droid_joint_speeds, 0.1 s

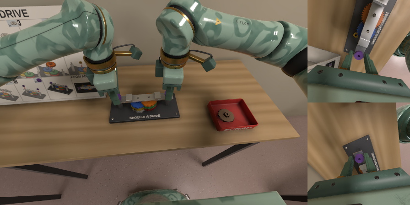R joints 101 27 -79 111 -133 124 140, 462 -78 84, 0 0 -100, -99 17 0, 33. L joints 97 29 -74 114 135 -130 -132, 458 94 85, 0 0 -100, -99 -12 0, 34. Torso joints 201. Base. Camera 201 -6 402, 57 -5 -82, -9 -100 0

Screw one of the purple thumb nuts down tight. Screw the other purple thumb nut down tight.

[0.25, 0.01, -0.31, -0.03, 0.38, -0.38, -1.99, 0.65, 0.32, 0.03, -0.38, -0.04, -0.12, 0.48, 1.89, 0.65, 0.011, 0.000, 0.000, 0.00]
